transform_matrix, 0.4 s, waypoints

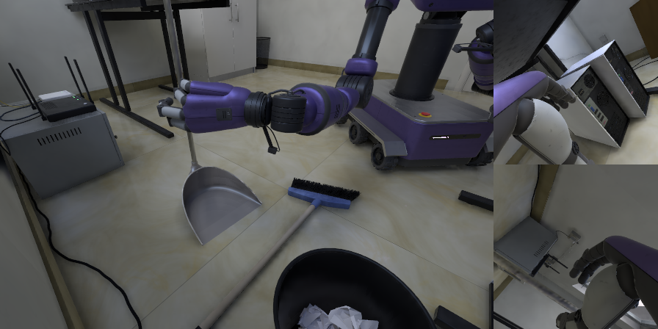R 460 -1082 421, -87 -50 0, 50 -87 -1, 88, tips 26 25 218, 42 139 219, 11 139 219, -17 71 115, -37 69 103. L 563 -38 384, 42 0 -91, -91 0 -42, 168, tips 26 18 216, 37 -182 218, 7 -183 219, -22 -184 213, -49 -181 180. Camera 1179 -926 656, -83 3 -55, 5 100 -2
right matrix: -0.002 0.496 -0.869 0.460 0.006 -0.868 -0.496 -1.082 -1.000 -0.006 -0.001 0.421; gripper: 0.088; thumb: 0.026 0.025 0.218; index: 0.042 0.139 0.219; middle: 0.011 0.139 0.219; ring: -0.017 0.071 0.115; little: -0.037 0.069 0.103
left matrix: -0.001 -0.908 0.418 0.563 -1.000 0.001 0.001 -0.038 -0.002 -0.418 -0.908 0.384; gripper: 0.168; thumb: 0.026 0.018 0.216; index: 0.037 -0.182 0.218; middle: 0.007 -0.183 0.219; ring: -0.022 -0.184 0.213; little: -0.049 -0.181 0.180

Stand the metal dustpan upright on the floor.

right matrix: -0.001 0.494 -0.870 0.521 0.008 -0.870 -0.494 -1.047 -1.000 -0.007 -0.003 0.466; gripper: 0.162; thumb: 0.026 -0.017 0.217; index: 0.041 0.180 0.220; middle: 0.011 0.183 0.220; ring: -0.018 0.071 0.115; little: -0.036 0.068 0.104
left matrix: -0.001 -0.909 0.417 0.563 -1.000 0.002 0.001 -0.039 -0.002 -0.417 -0.909 0.384
